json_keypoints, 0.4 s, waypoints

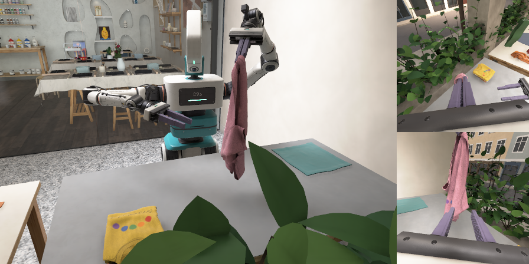R 505 -135 1098, 62 76 -21, 78 -63 0, 49. L 581 52 1350, 67 -46 -59, -56 -83 0, 3. Base. Camera 1498 -323 1478, -90 22 -38, 24 97 0
{"right": {"points": [430.7, -226.3, 1122.7, 478.2, -113.7, 1097.4, 531.5, -157.1, 1097.7]}, "left": {"points": [500.8, 106.3, 1420.9, 574.3, 42.2, 1350.0, 587.0, 60.9, 1349.9]}, "base": [0.0, 0.0, 0.000]}

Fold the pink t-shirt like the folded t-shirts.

{"right": {"points": [439.0, -186.7, 1127.9, 491.2, -75.4, 1106.2, 542.8, -120.8, 1106.5]}, "left": {"points": [521.8, 90.1, 1416.8, 602.4, 34.5, 1346.8, 612.6, 53.3, 1346.7]}, "base": [-0.1, 0.0, 0.000]}
